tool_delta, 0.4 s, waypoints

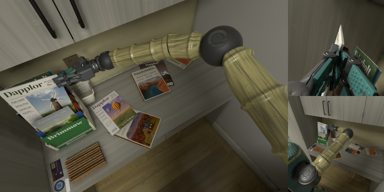R -403 488 424, -85 -5 -53, -53 3 85, 3. Base. Camera 909, -6 83 56, 100 7 0

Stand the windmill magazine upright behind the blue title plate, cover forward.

R436499489500501500497 B500500500
